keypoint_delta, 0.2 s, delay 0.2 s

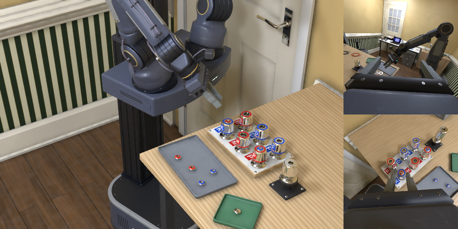R 122 994 1433, 64 77 -7, -12 0 -99, 28. L 222 755 1709, -61 7 -79, -79 -13 60, 110. Camera 1145, -1 59 81, 100 2 0

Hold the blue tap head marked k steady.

R515516499501500500500500500 L500500500
